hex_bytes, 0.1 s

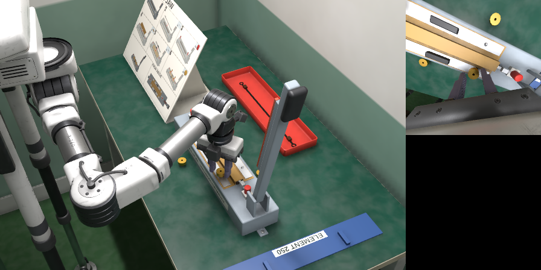R 15 966 887, 0 100 0, 88 0 -48, 34. Base. Camera 1055, -2 69 73, 100 3 0

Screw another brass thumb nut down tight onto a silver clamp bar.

800800800800800800A5D800800800
